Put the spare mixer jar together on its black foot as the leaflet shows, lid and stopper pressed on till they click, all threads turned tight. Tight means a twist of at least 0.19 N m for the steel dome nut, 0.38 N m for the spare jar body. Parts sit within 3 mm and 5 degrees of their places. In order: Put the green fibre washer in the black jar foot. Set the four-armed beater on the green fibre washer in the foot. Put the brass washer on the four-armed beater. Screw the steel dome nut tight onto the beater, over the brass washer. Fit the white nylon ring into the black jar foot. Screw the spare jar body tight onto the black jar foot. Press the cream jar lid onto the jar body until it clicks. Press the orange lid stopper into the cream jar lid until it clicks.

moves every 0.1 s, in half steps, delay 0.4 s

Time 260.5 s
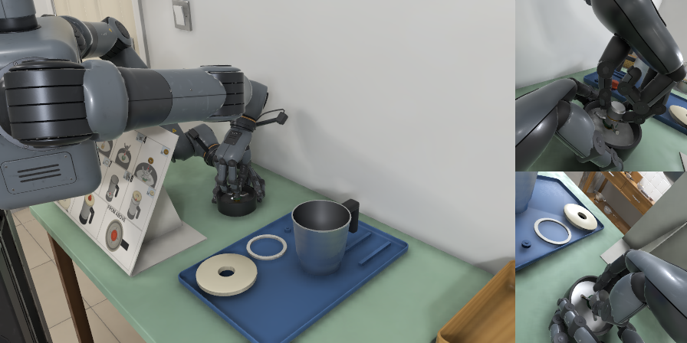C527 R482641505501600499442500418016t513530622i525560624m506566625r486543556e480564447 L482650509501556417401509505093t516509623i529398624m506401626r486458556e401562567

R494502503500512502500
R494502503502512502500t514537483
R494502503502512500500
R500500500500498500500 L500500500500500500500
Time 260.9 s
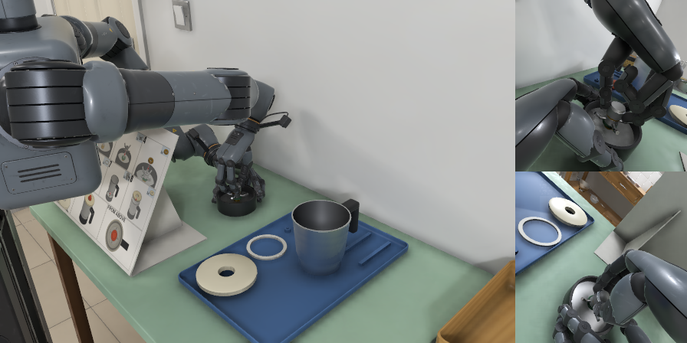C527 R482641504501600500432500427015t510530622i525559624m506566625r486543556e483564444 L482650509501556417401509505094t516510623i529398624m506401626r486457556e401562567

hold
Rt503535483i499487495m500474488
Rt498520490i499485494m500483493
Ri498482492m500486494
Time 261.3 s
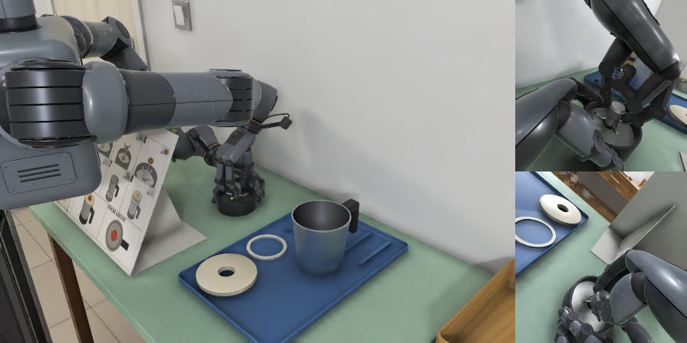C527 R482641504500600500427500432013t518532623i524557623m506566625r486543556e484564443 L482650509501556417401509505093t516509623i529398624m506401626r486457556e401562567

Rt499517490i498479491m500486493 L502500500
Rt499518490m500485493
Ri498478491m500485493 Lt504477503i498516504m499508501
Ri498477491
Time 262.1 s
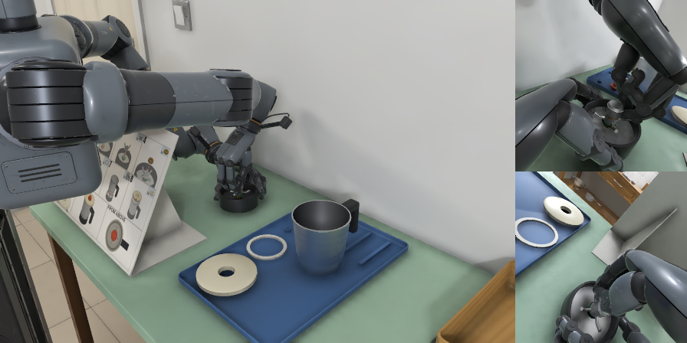C527 R482641504500600499429499429000t521552617i524558625m506553622r486543556e483564443 L483650512501556417401509505093t516507623i529395624m506399626r486457556e401562567

Rm500486492 Lt499501500i500499500m500499500
Rt503521487 Lt500501500
Rt503522487i498474488 L497502492t500501500i500499500m500499501
Lt500501500i500499500
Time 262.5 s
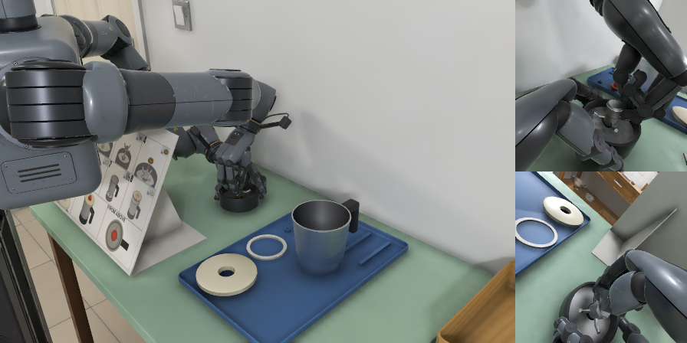C527 R481641504500600499429499429000t520552617i524558626m506550622r486543556e483564443 L483650512501557418401509505094t516507623i529394624m506399626r486457556e401561567

Lt500502499
Rt503523486m500487492 Lm500501500
Lt501501500
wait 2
Ri498473488
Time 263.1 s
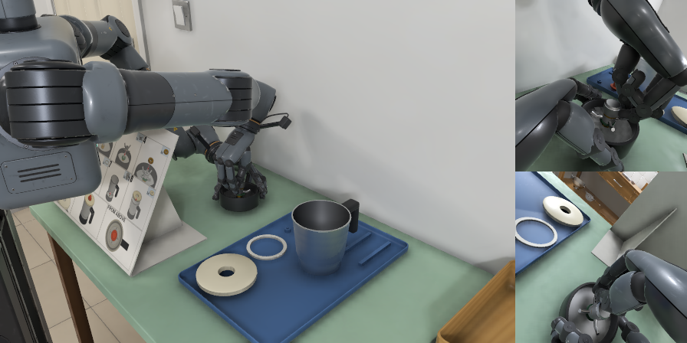C527 R481641504500600499429499429000t519551618i524557626m506549622r486543556e483564443 L483649512501557418401509505096t516512622i529391622m506396626r486457556e401561567

R504500500 Lt500499500
R502498496
R501494494m500487492
R499488494t504524485
R501480494500498500500t503522487i498475489m500490494r500499501 L496502498m500502500
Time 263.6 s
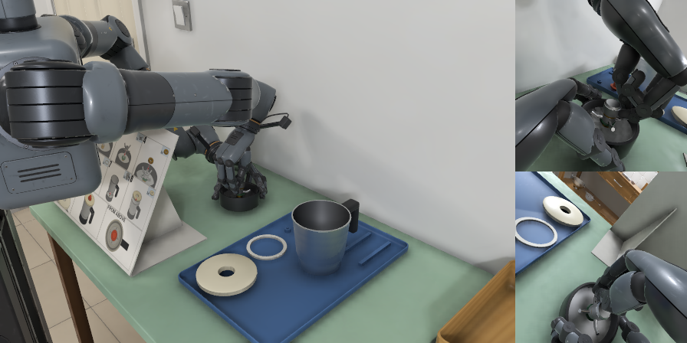C527 R481640504500600499429499429000t519551618i524557626m506548622r486543556e483564443 L483649512501557418401509505096t516513622i529391622m506396626r486457556e401561567

R501472494500492500500t501507496i499487494m500501499r500498504 L495502508
R501466492500490500500t499484503i501505498m500516503r500498507 L498498522
R503464488500488500500t498473505i501513500m500519503r500500507 L500492540
R505464486500488500500i501512499m500521504r500500506 L501488552498498502500
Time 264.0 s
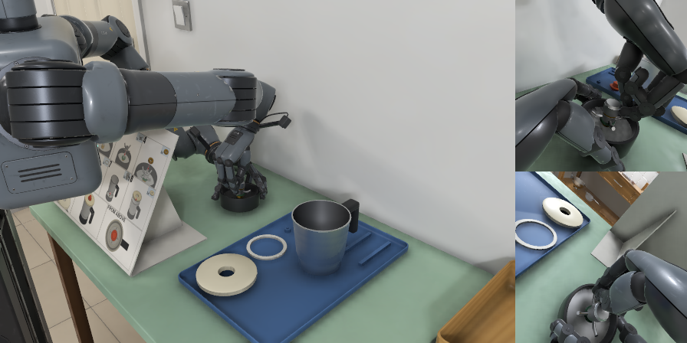C527 R481639503500600500429500429000t518551619i524557626m506547621r486543556e485564441 L483650511501556417401509505096t516513622i529391622m506395626r486457556e401562567

R505466484t499484502i501509500r500499504 L503484555t500501500i500501501m500498500r500502504
R503472486e513480489 L503482555i500502501m500497499r500501505
L503480555m500496499r500501505
Rm500501500 L501480550r500501505
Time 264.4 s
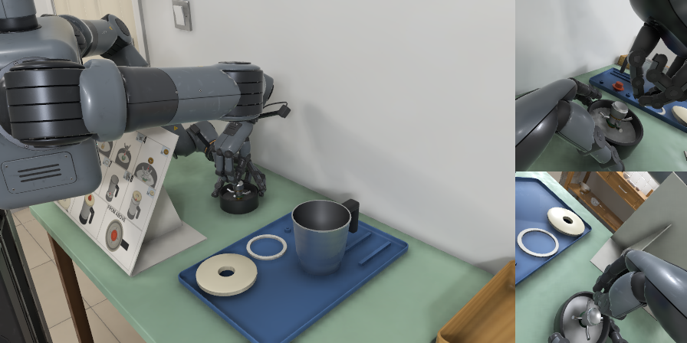C527 R481632501500600500435500424004t518539621i525561625m506558623r487541563e488560439 L482649516501556417401509505096t516512622i529391622m506397626r486457556e401560567

L502484540i500501500r500501505
R500500500 L501488528t501500500r500501504
hold
L500498502
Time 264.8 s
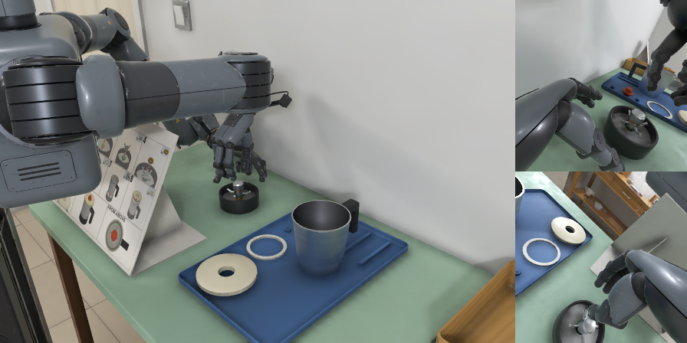C527 R482627499500600500437501423030t517523623i526570625m506570625r487540567e491556436 L483645528501556417400508504096t516512622i529393623m506394625r487458561e401557568

hold
hold
hold
Rt500499500i500502500m500499500
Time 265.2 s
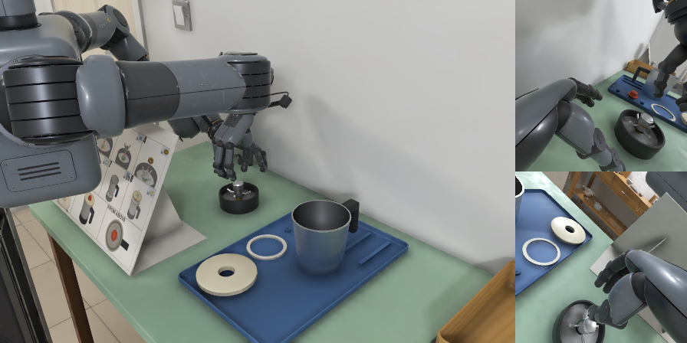C527 R482627499500600500437500423031t517523623i526570625m506571625r487540567e491556436 L483642534501556417400508504096t517513622i529394623m506393625r487460566e400555568

Rt500492502i501511502m500491494
Rt500479502i502523502m500478478
Rt500470499i503528499m500475460
Rt500474497i502523497m500484462
hold
Rt500493498m500499492
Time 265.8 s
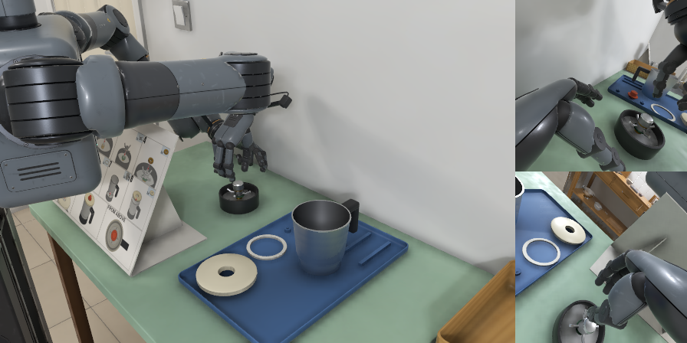C527 R482627499500600500437500423037t517518625i526578626m506564621r487540567e491556436 L483642534501556417400508504096t517513622i529394623m506393625r487460566e401555568

Rm500501495
hold
Rt500501500i500499500
R505502490t500506502i499493501
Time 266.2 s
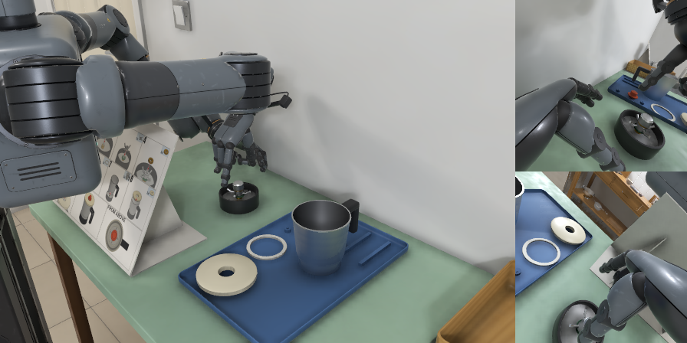C527 R482627499500600500437500423068t517489622i529604624m506543579r487540567e491556436 L483642534501556417400508504096t517513622i529394623m506393625r487460566e401555568

R512506477t500511501i499489500
R521516464t500514500i499491499
R529524452500498500500t500513496
R538530439500492500500t501511490i500494492e529502452
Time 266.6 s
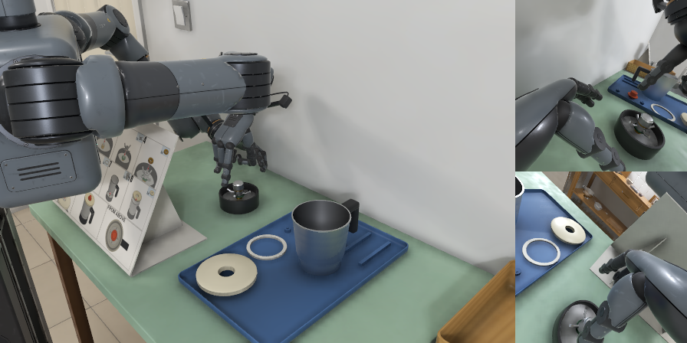C527 R482627499500600500437500423068t517488622i529601625m506544575r487540567e491556436 L483642534501556417400508504096t517513622i529394623m506393625r487460566e401555568

R545532426500486500500t500512485i499489485e529500442
R547528424498480500500t500511488i499489485e525504444
R545528428498476500500t500511493i499490491e519500450
R536532439500478500500t500510498i499490497e514504459
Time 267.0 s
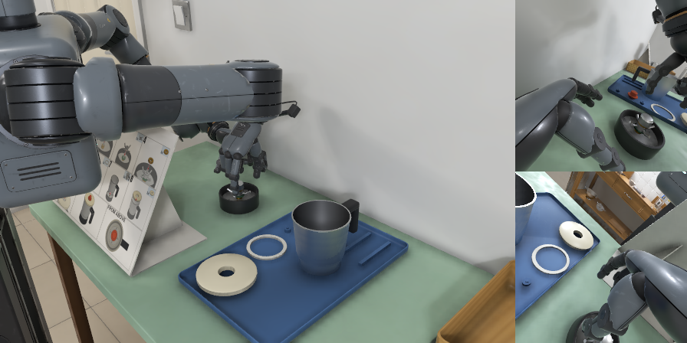C527 R488631490500600500438500422045t517505621i527589625m506544575r487540567e495558430 L483642534501555417400508504096t517513622i529394623m506393625r487460566e401555568

R528532456500480500500t500511500i499488500e508502475
R519534474498486500500t500502499i500497499e501510488
R509530489498492500500t500495500i500501500
R502522496t500498500i500498500
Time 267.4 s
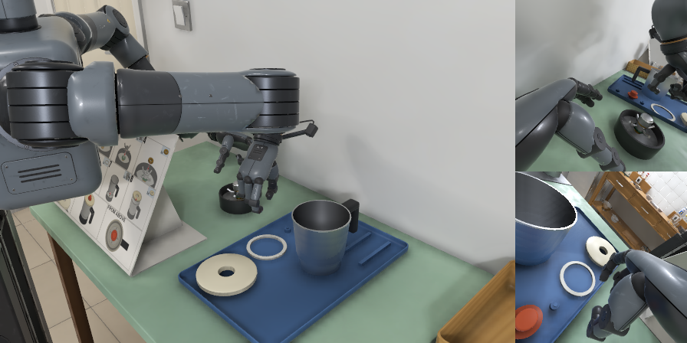C527 R498638474500600500451500413023t517519608i526574609m506544575r487540567e501558418 L483642534501556417400508504096t517513622i529394623m506393625r487460566e400555568

Rt500501501
Rt500504500
Rt500505500
Rt501504499i500496499
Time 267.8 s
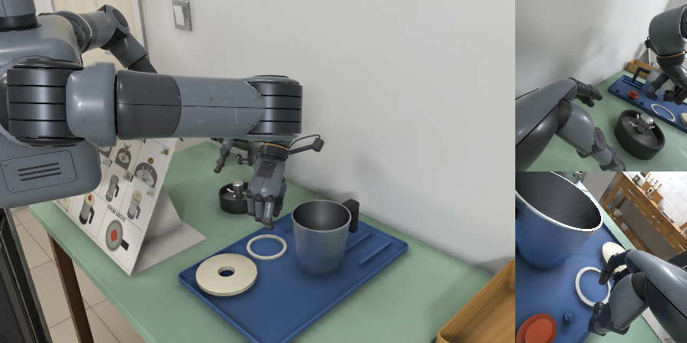C527 R501645469500600500459500409017t517522607i526569608m506544575r487540567e502560414 L483642534501555417400508504096t517513622i529394623m506393625r487460566e400555568

Rt501511496i499489495m500500497r500500497
Rt500501500i500500501m500499500r500500501
Ri500504502m500500501r500500501
hold
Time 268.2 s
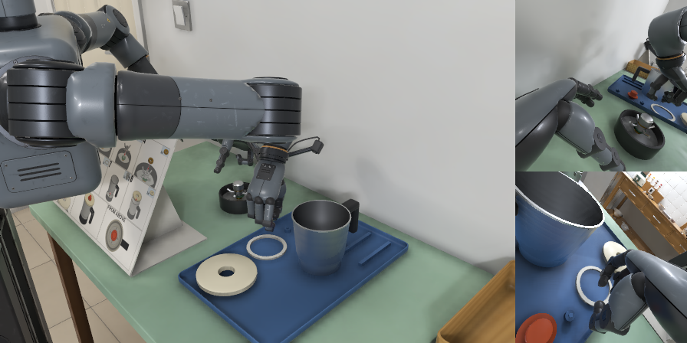C527 R501645469500600500459500409011t517527608i526564609m506544575r487540567e502561414 L483642534501556417400508504096t517513622i529394623m506393625r487460566e400555568

hold
hold
hold
hold
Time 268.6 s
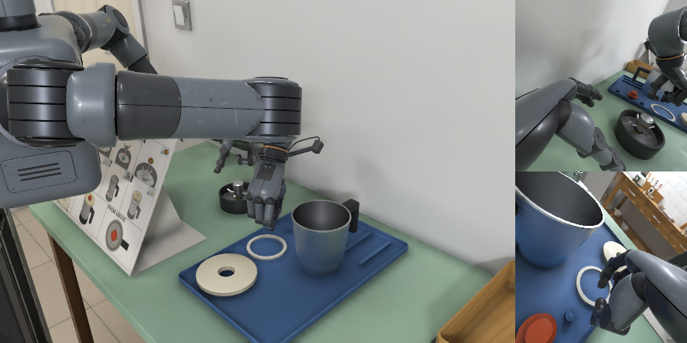C527 R501645469500600500459500409007t518529607i525563609m506544575r487540567e502561414 L483642534501556417400508504096t517513622i529394623m506393625r487460566e400555568

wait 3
R498518500
R498536500
R498538498
R498528500
R500514500
R500504500
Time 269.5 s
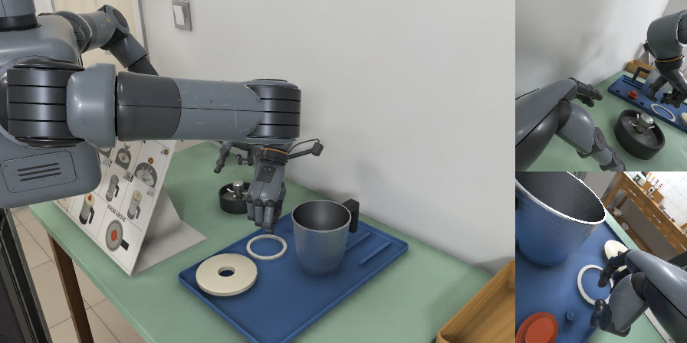C527 R501648469500600500459500409009t517528608i525564609m506544575r487540567e501562415 L483642534501556417400508504096t517513622i529394623m506393625r487460566e400555568

hold
hold
hold
hold
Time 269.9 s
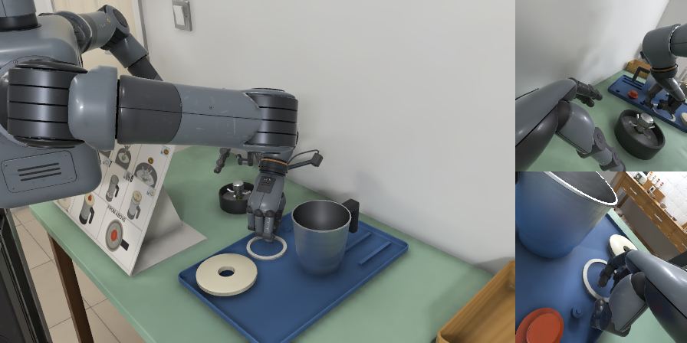C527 R501653469500600500459500409009t517528608i525564609m506544575r487540567e500565416 L483642534501556417400508504096t517513622i529394623m506393625r487460566e400555568

R500504500
R500508500
R500510498
R500510500
R498510500
R500500500
hold
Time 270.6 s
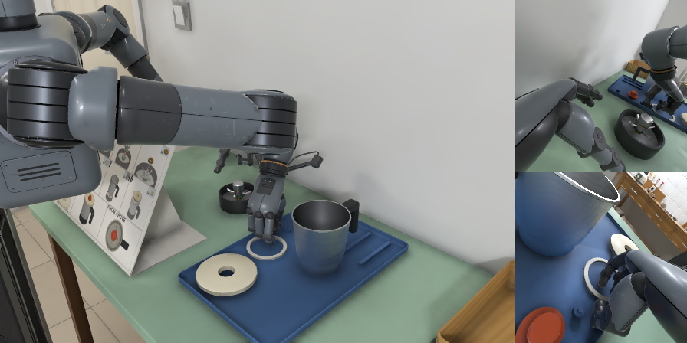C527 R501654469500600500459500409009t517528608i525564609m506544575r487540567e500566416 L483642534501556417400508504096t517513622i529394623m506393625r487460566e400555568

R500500500
hold
hold
hold
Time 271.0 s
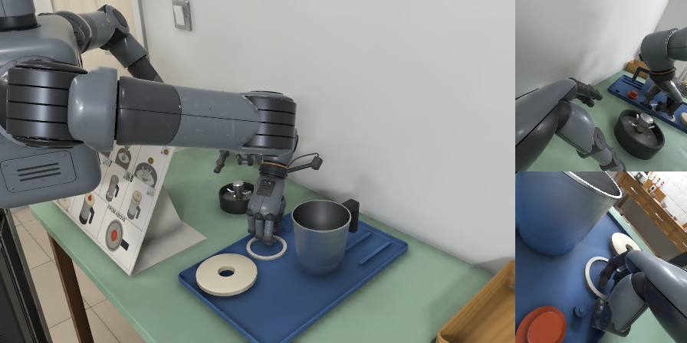C527 R501655469500600500459500409009t518528607i525564609m506544575r487540567e499567416 L483642534501556417400508504096t517513622i529394623m506393625r487460566e400555568

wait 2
Rt500503500i500497500
Rt500505500i500495500
R500502500
R500504500i500495500
Rt500502500i500495500
Ri500495500
R500504498t500502500i500495500
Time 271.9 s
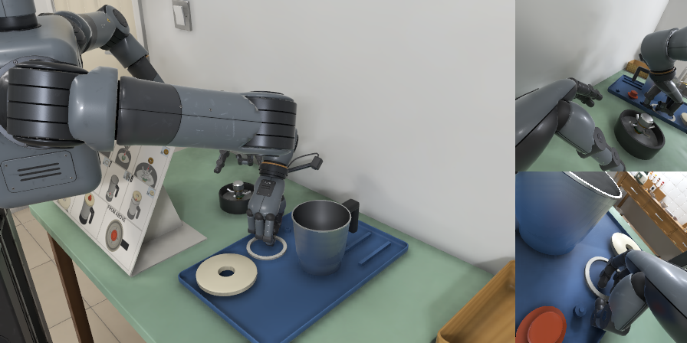C527 R501655469500600500459500409005t518531607i525561609m506544575r487540567e500567416 L483642534501556417400508504096t517513622i529394623m506393625r487460566e400555568

Rt500499500i500500501
Rt500501499i500499499m500500499r500500499
R500504500t500502499i500499499m500500497r500500497
hold
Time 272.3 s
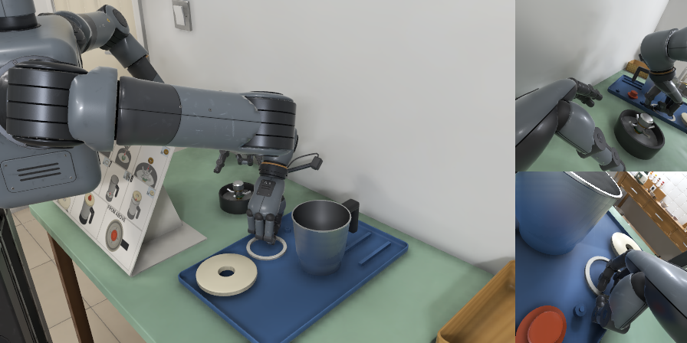C527 R501655469500600500459500409000t518534607i525555609m506544575r487540567e499567416 L483642534501556417400508504096t517513622i529394623m506393625r487460566e400555568

Rt501503499i500497499m500500497r500500497
Rm500500497r500500497
Rm500500497r500500497
hold
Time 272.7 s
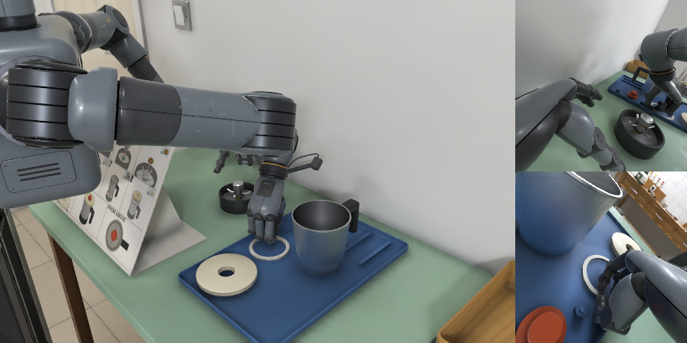C527 R501655469500600500459500409000t517534606i525554608m506544574r487540566e499567416 L483642534501556417400508504096t517513622i529394623m506393625r487460566e400555568

Rm500500497r500500497
hold
hold
R500492500m500500498r500501499
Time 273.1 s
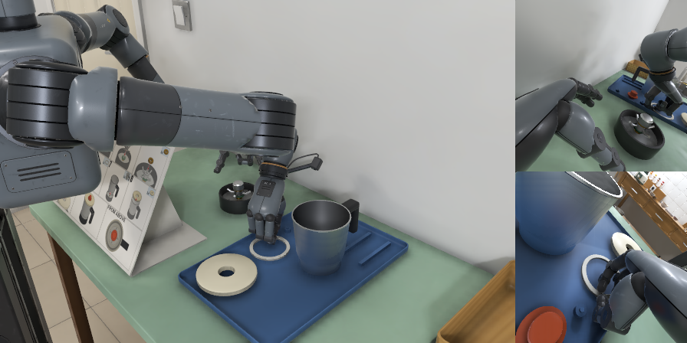C527 R501655469500600500459500409000t518535606i525553608m506544569r487540561e499567416 L483642534501556417400508504096t517513622i529394623m506393625r487460566e400555568

R500482500
R500478500
R500478500t500503500r500501499
R500476500
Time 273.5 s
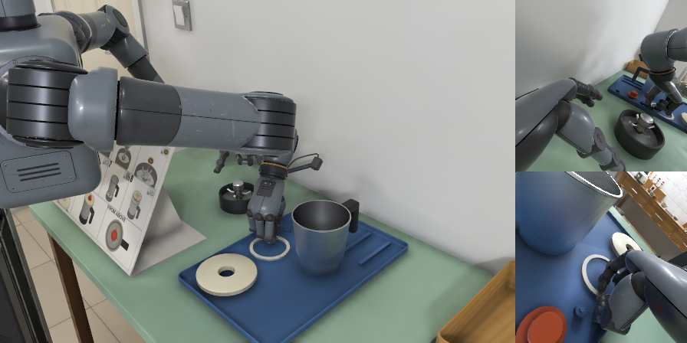C527 R501655469500600500459500409000t518535606i525553608m506544567r487540559e499567416 L483642534501556417400508504096t517513622i529394623m506393625r487460566e400555568

R500476500
R500478500
R498480500
R500486500
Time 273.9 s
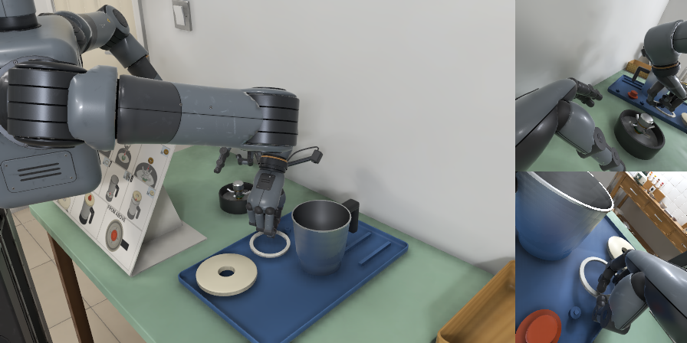C527 R501651469500600500459500409000t518535607i524553608m506544566r487542558e500565415 L483642534501556417400508504096t517513622i529394623m506393625r487460566e400555568

hold
R500500500
hold
hold
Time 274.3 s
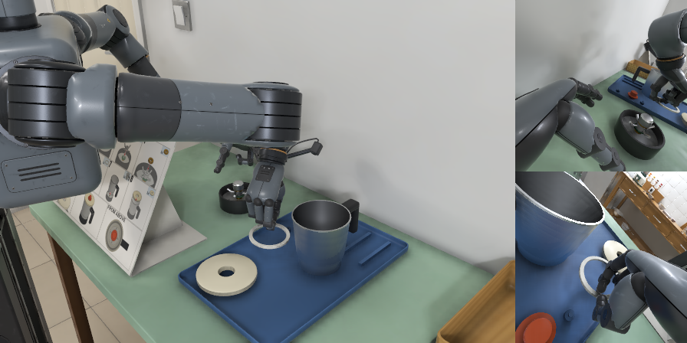C527 R501646469500600500459500409000t518536607i524553608m506544566r487542557e501562414 L483642534501556417400508504096t517513622i529394623m506393625r487460566e400555568

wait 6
Rt500504499i500496499
hold
hold
hold
hold
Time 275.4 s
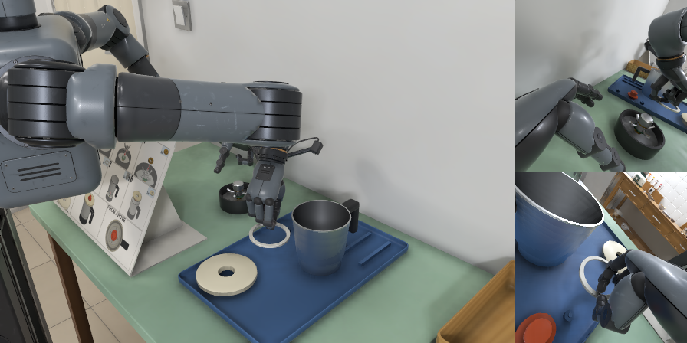C527 R501646469500600500459500409000t518536607i524553608m506544566r487542557e501562414 L483642534501556417400508504096t517513622i529394623m506393625r487460566e400555568

hold
hold
hold
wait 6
Ri500495497
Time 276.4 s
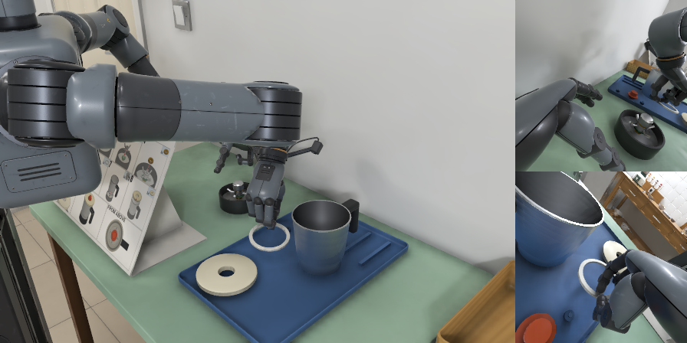C527 R501646469500600500459500409000t517536608i524553610m506544566r487542557e501562414 L483642534501556417400508504096t517513622i529394623m506393625r487460566e400555568

hold
hold
hold
hold
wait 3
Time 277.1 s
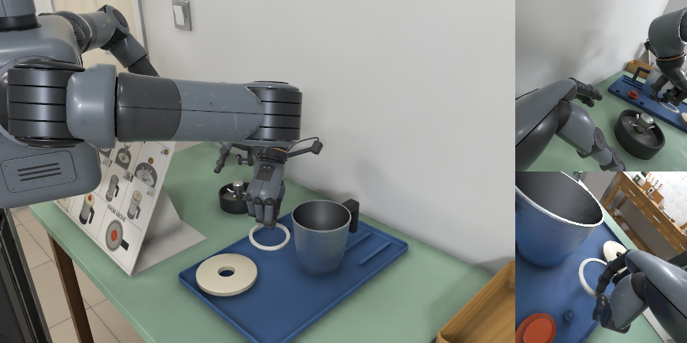C527 R501646469500600500459500409000t517536608i524553610m506544566r487542557e501562414 L483642534501556417400508504096t517513622i529394623m506393625r487460566e400555568

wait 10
R496492504500510500500
R491484511500524500500
R486478523500536498500
R479476536500544498500e497496514
R473474552498552500500e492496523
R472474564498562500500e490498525
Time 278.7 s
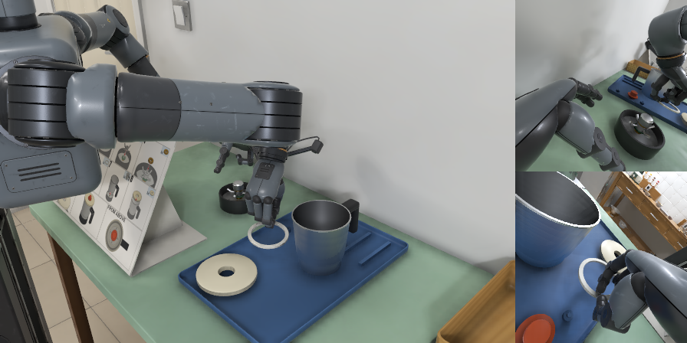C527 R500645470500600500454500411000t517536608i524553610m506544566r487542557e501562414 L483642534501556417400508504096t517513622i529394623m506393625r487460566e400555568

R475474570500566500500e491498527
R479474572500568500500
R487476571500570500500
R496480568500570500500
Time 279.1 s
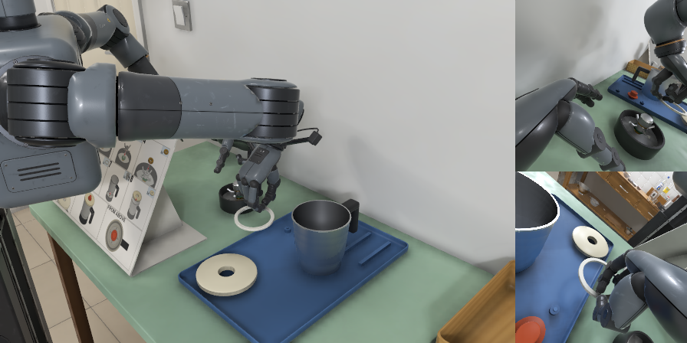C527 R495639479501600498425500434000t517536608i524553610m506544566r487542557e501561417 L483642534501556417400508504096t517513622i529394623m506393625r487460566e401555568

R502486560500568500500
R507492551500562500500e502496502
R512500539500552500500e502494498
R514506527500544500500
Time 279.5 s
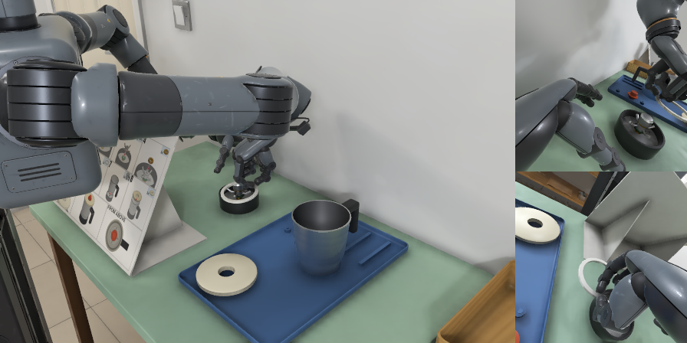C527 R491634495500600497402500480000t517536608i524553610m506544566r487542557e499561422 L483642534501556417400508504096t517513622i529394623m506393625r487460566e400555568

R508512517500532500500
R505516507502522500500
R504512502502512500500
hold
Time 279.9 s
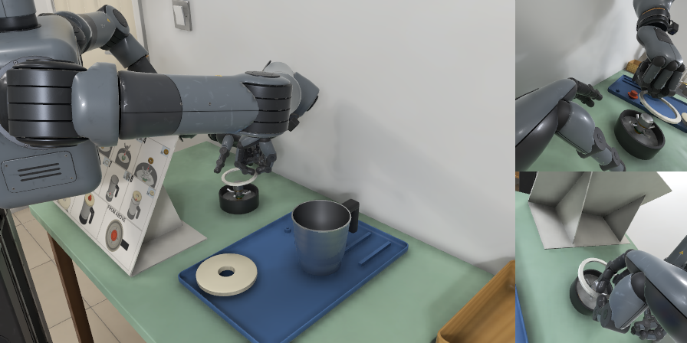C527 R493633505498600495403499524000t517536608i524553610m506544566r487542557e498561423 L483642534501556417400508504096t517513622i529394623m506393625r487460566e400555568

hold
hold
hold
hold
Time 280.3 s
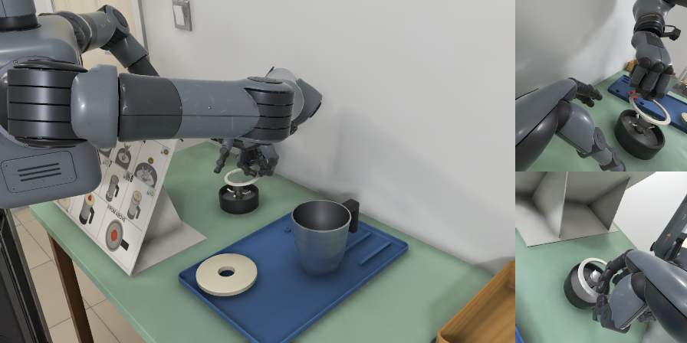C527 R494635507497600496407499538000t517536608i524553610m506544566r487542557e499563421 L483642534501556417400508504096t517513622i529394623m506393625r487460566e400555568

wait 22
Rt502504498i500495496
hold
hold
hold
hold
hold
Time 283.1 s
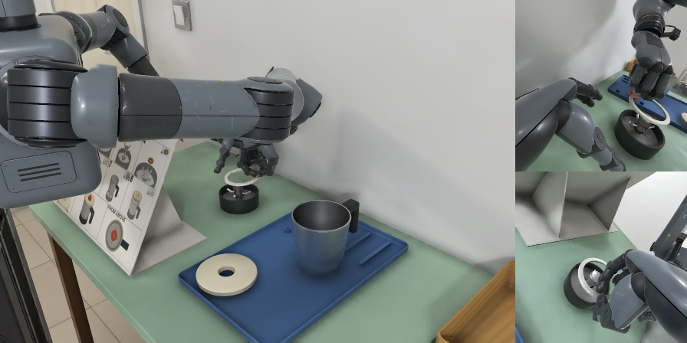C527 R494635507497600496407499538000t517536608i524553609m506544566r487542557e499563421 L483642534501556417400508504096t517513622i529394623m506393625r487460566e400555568

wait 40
R500510498
R500522498
R500528498
R500526500
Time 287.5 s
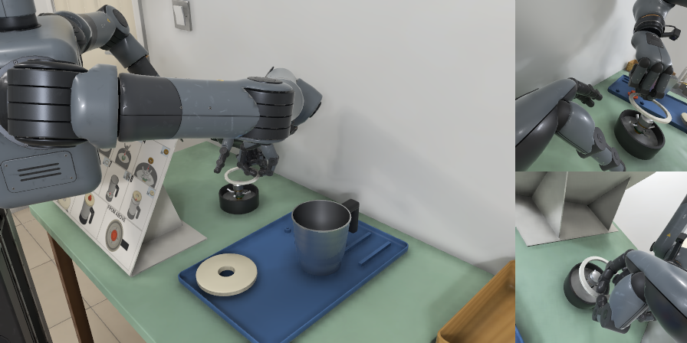C527 R494635507497600496407499538000t517535608i524553609m506544566r487542557e499563421 L483642534501556417400508504096t517513622i529394623m506393625r487460566e400555568

R500524500
R500518500
R500510498
hold
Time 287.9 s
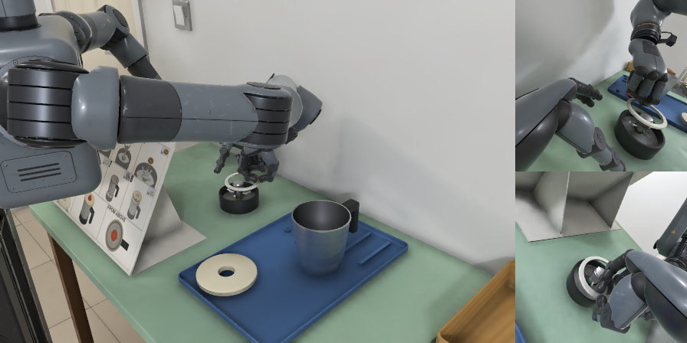C527 R494640507497600496407499538000t518535608i524553609m506544566r487542557e498565422 L483642534501556417400508504096t517513622i529394623m506393625r487460566e400555568

hold
hold
R502500500i500496498
Rt501502499i500498499
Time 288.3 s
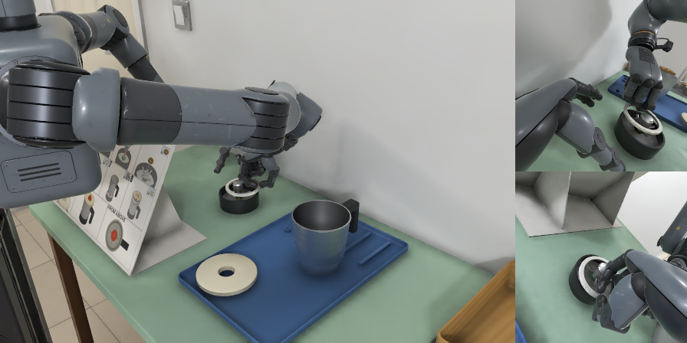C527 R494643507497600496407499538000t518535608i524553609m506544566r487542557e497567422 L483642534501556417400508504096t517513622i529394623m506393625r487460566e400555568

R502500498t500499500i500501500
R504500498
R504498498t500498500i500502500
R502492500t500494500i501508500m500500503r500499503
R502478500t500496500m500500506r500499505
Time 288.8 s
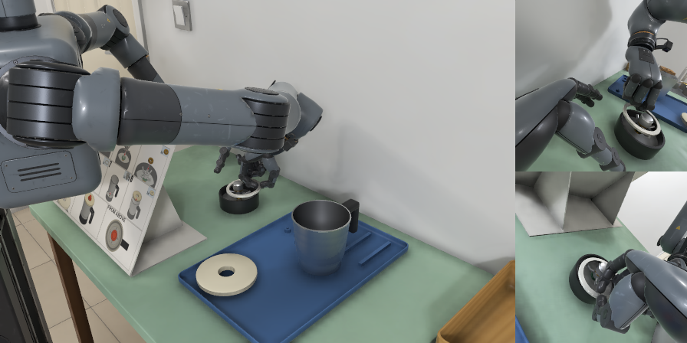C527 R494643507497600496407499538000t518535608i524553609m506544566r487542557e497567423 L483642534501556417400508504096t517513622i529394623m506393625r487460566e400555568

R500462500t500498500m500500506r500498506e511472495
R500452500m500500505r500499505e511468491
R500452498m500500504r500500504
R500472498
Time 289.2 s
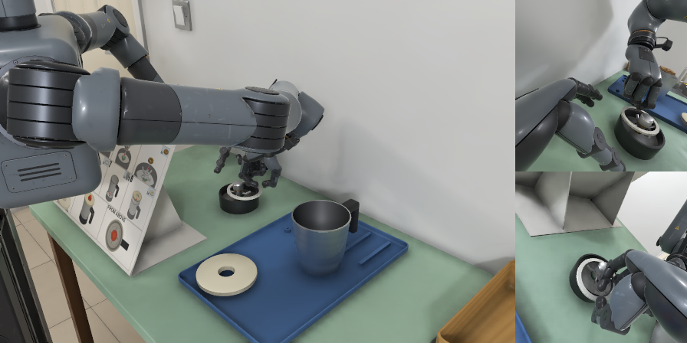C527 R495642506497600496407499538003t518532608i525558609m506544567r487541559e497567422 L483642534501556417400508504096t517513622i529394623m506393625r487460566e400555568

R500490500
Rr500500501
hold
hold
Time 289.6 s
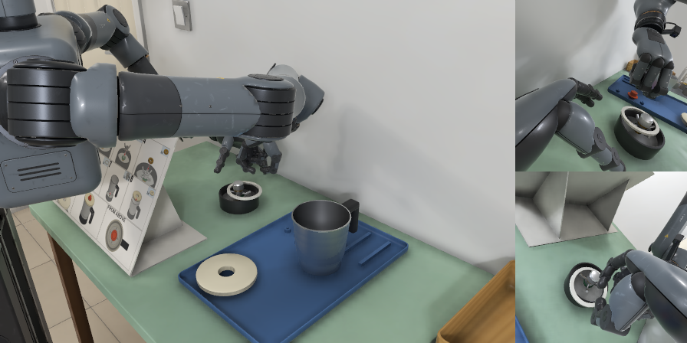C527 R495632506498600496407499538005t518531608i525561609m506544574r487540565e499562420 L483642534501556417400508504096t517513622i529394623m506393625r487460566e400555568

hold
hold
hold
hold
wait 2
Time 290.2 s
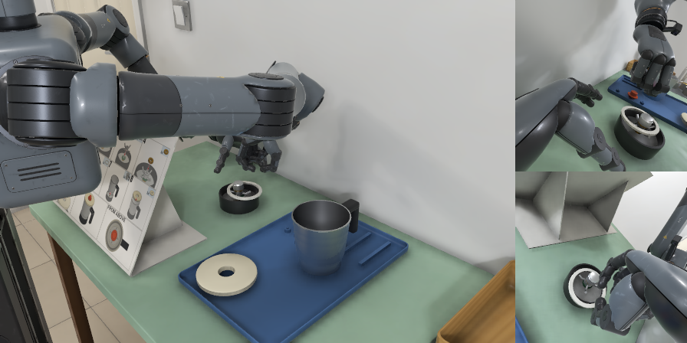C527 R495632506497600496407499538005t518531608i525561609m506544575r487540567e499561420 L483642534501556417400508504096t517513622i529394623m506393625r487460566e400555568

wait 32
Rt500500501i500502502m500500501
Rt499494507i501511511m500501512
Rt499477515i502527516m500510531
Rt499465514i503537511m500538545
Rt501467507i503530503m500559535
Rt501478499i501515499m500545517
Ri501506498m500527501
Rm500511499
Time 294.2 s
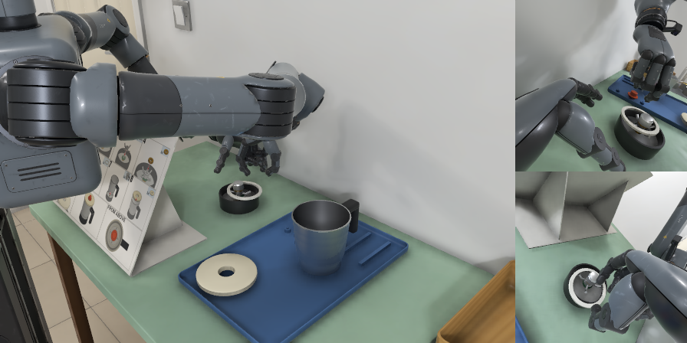C527 R495632506497600496407499538020t517523616i526575621m506545590r487540567e499561420 L483642534501556417400508504096t517513622i529394623m506393625r487460566e400555568

hold
hold
hold
hold
